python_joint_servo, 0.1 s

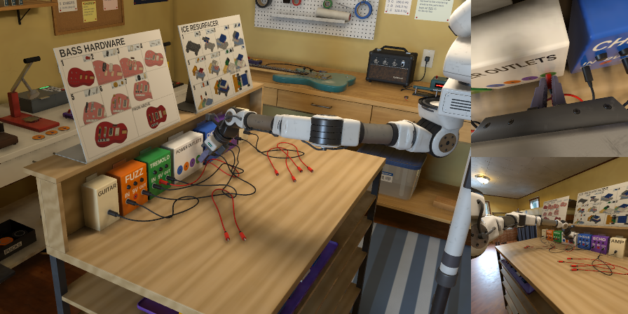R joints -48 97 103 72 97 46 -30, 982 140 905, 60 -1 -80, -1 -100 0, 11. Torso joints 621. Base. Camera 114 1501 1600, 44 -81 -39, -87 -49 3
arm.servo_j([-0.835, 1.695, 1.798, 1.251, 1.688, 0.809, -0.525])
arm.gripper.move(0.011)
torso.move(0.621)
base.move(0.000, 0.000, 0.000)

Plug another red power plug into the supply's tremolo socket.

arm.servo_j([-0.849, 1.697, 1.801, 1.277, 1.720, 0.780, -0.556])
arm.gripper.move(0.006)
